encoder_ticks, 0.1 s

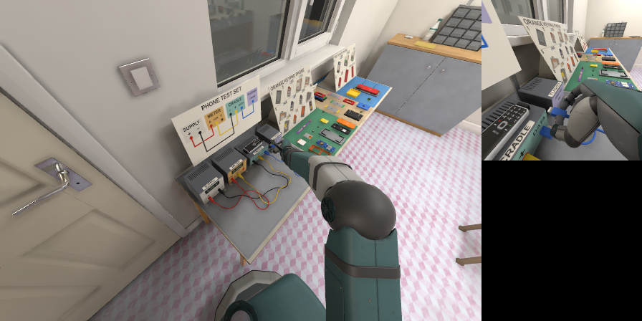R joints -62 48 85 -7 56, 378 677 73, -23 63 -74, 94 35 0, 5, tips 17 32 107, 18 60 108, 6 45 63. Torso joints 473. Base. Head 64 52. Camera -27 240 696, 27 55 -79, 90 -44 0
1342,2597,3013,1971,2690,5,17,32,107,18,60,108,6,45,63,473,0,0,2048,2775,2640

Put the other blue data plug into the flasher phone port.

1360,2596,3016,1970,2688,2,17,33,106,18,56,106,6,45,63,473,0,0,2060,2775,2640
